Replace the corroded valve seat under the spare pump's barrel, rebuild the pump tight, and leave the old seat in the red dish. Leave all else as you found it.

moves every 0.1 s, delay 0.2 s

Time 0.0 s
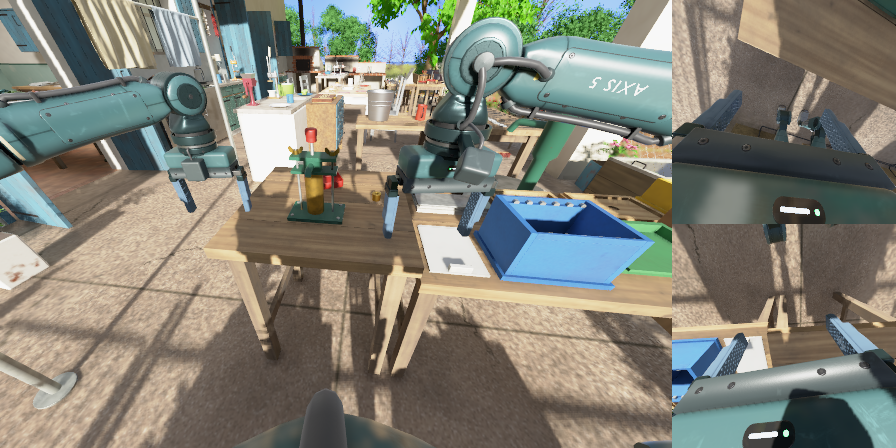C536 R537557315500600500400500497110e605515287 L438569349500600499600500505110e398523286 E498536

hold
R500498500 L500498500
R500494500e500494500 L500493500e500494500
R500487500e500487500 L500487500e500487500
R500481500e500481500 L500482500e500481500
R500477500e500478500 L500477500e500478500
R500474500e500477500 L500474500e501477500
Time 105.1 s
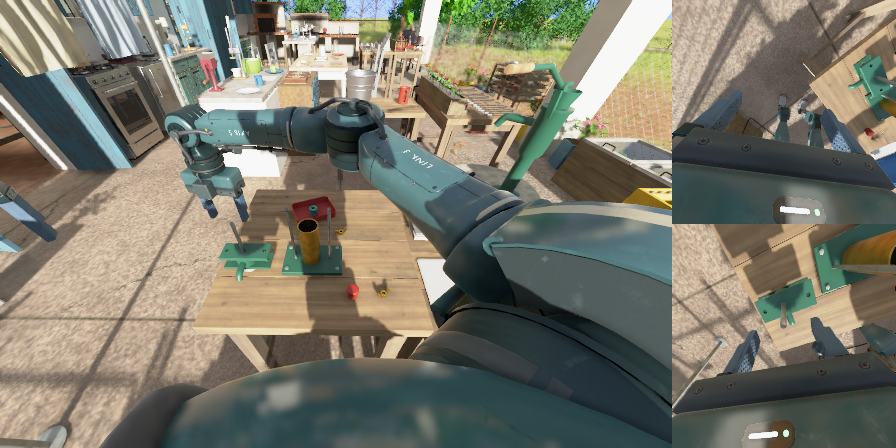C543 R436594350500600500599500484072e508536330 L380565296501600499581500558110e381519221 E465543

R500503500500500501460
R500510500
R501520500
R501529500
R500528500
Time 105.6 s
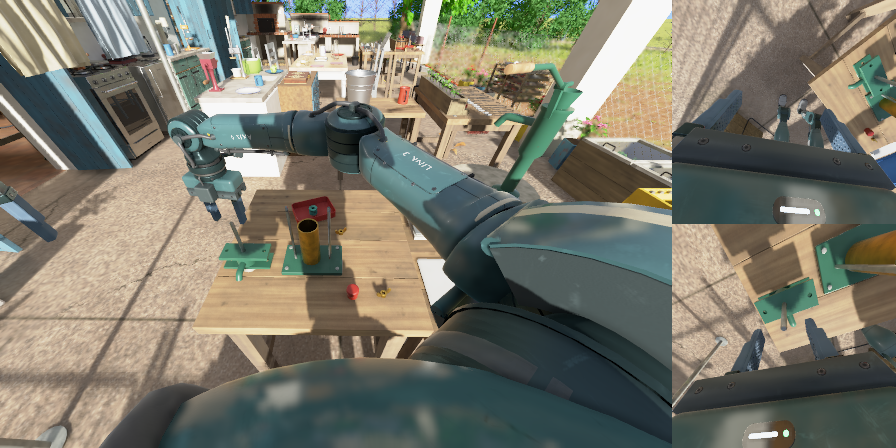C543 R436597350499600500599501484053e508537331 L380565296501600499581500558110e381519221 E465543

R500520500
R500510500
R500504500
hold
hold
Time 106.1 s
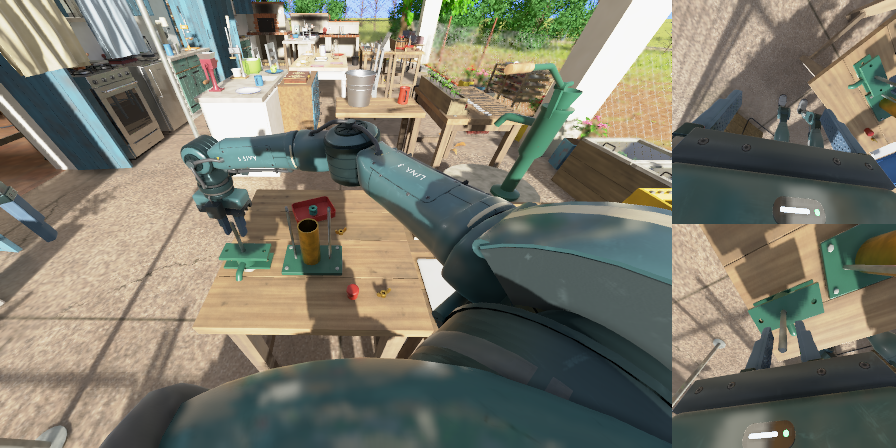C543 R436608350500600500599500484032e508542331 L380565296501600499581500558110e381519221 E465543

hold
R500499500500500500468
hold
R500500500
hold
hold
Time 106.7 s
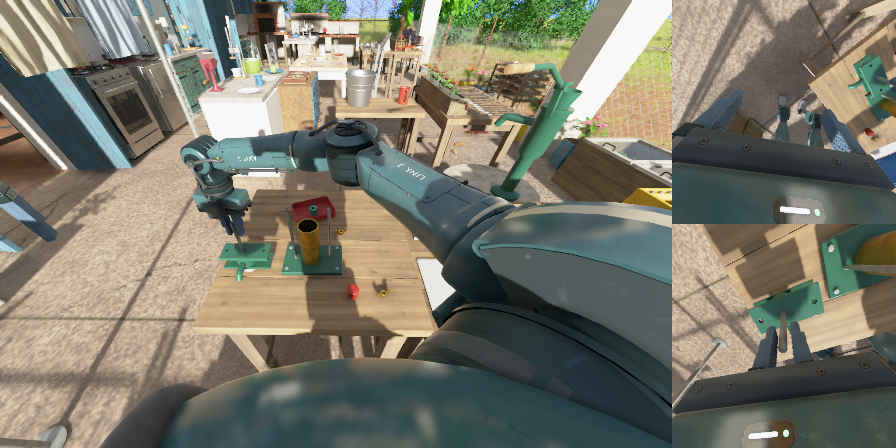C543 R436608350500600500599500484015e508543331 L380565296501600499581500558110e381519221 E465543

hold
R500498500
R500495500
R501488499
R504478497
R507467493
R513457489
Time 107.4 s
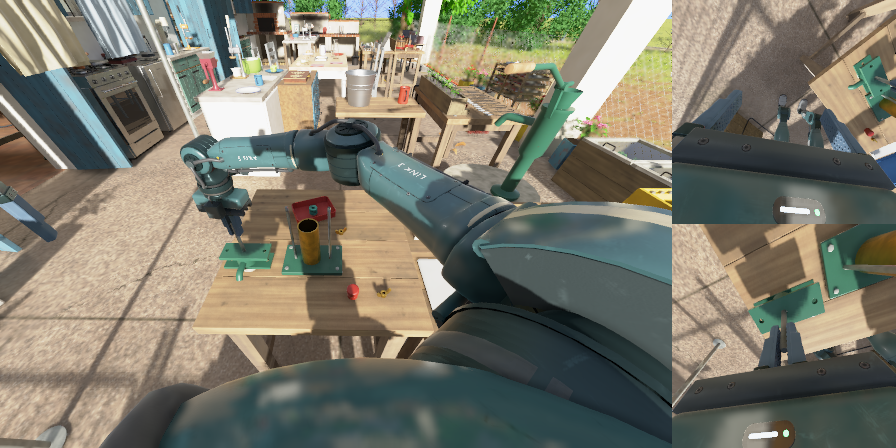C544 R437607349500600500599500484009e509542330 L380565296501600499581500558110e382519221 E465543

R518455487e523473508
R523456487e527475508
R528458486e530476507
R530458488
R533460490
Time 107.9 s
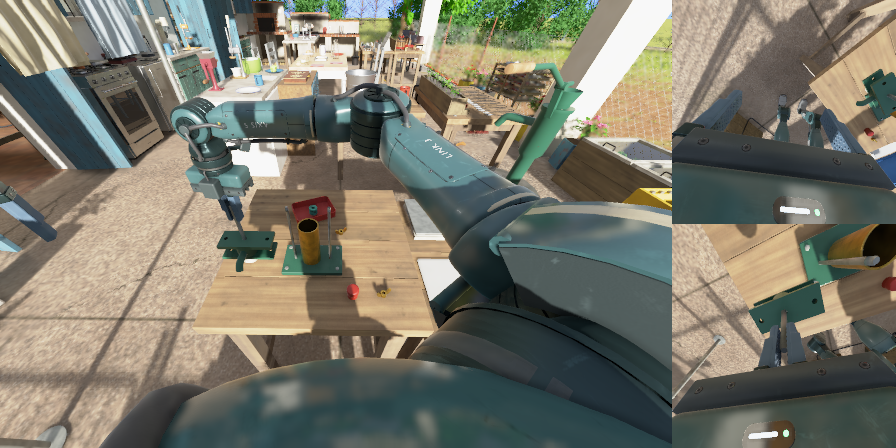C544 R444588344500600500599500484009e519531335 L380565296501600499581500558110e381519221 E465543

R535461493
R535464496
R534468498
R531473500
R527477503
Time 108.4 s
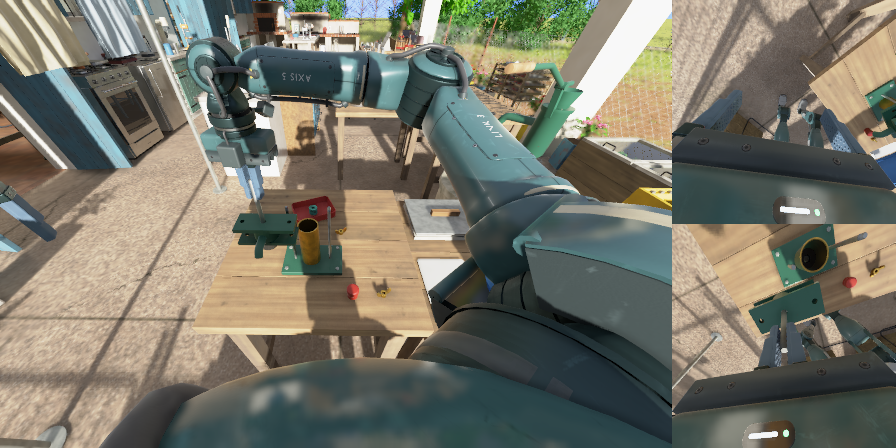C544 R462568339500600500599500484009e537521337 L380565296501600499581500558110e381519221 E465543

R522481503
R518485503
R513488502
R508490501
R504493500
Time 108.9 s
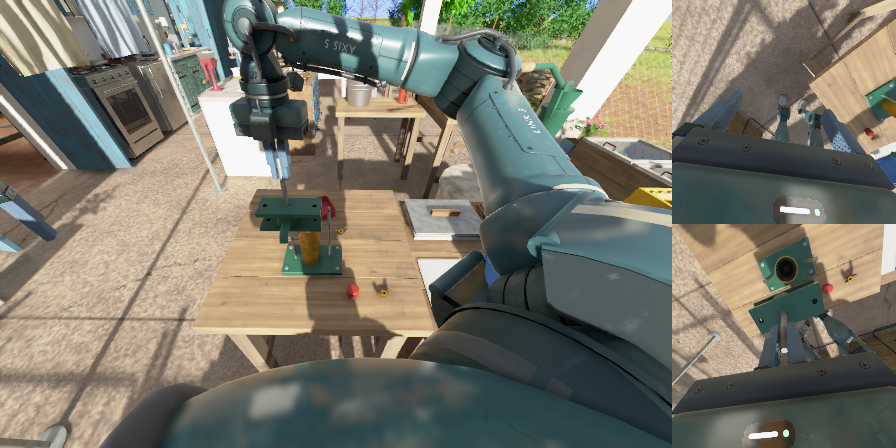C544 R476559340499600500599501484009e550519336 L380565296501600499581500558110e381519221 E465543

hold
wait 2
R500495499
hold
R500494498
hold
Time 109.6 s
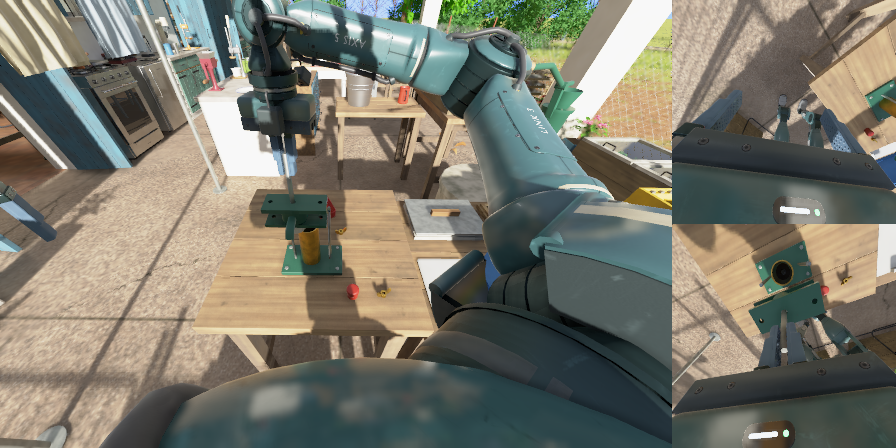C544 R479557341499600500599501484009e552518336 L380565296501600499581500558110e381519221 E465543

hold
hold
R501496503
R503496509
R506496517
R507497523
